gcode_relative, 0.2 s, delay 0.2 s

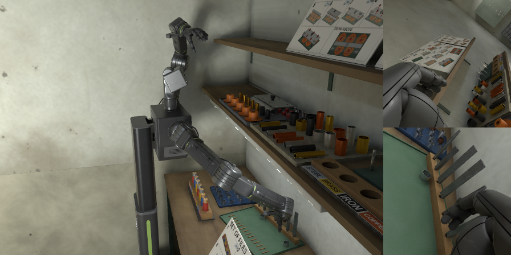R 461 -432 903, 6 5 -100, 45 89 7, 45, tips 13 10 104, 20 68 105, 5 68 105, -8 34 55, -18 33 50. L 180 -84 1701, 30 -53 -80, -18 79 -59, 81, tips 13 10 103, 18 -89 104, 3 -90 105, -11 -90 102, -24 -88 86. Base. Camera -227 -1563 1816, 23 92 -32, 97 -25 -2

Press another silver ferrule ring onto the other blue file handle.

T1 G91 G1 X1.0 Y-1.7 Z-2.5 A-0.5 B-0.2 C-0.4 S45.6
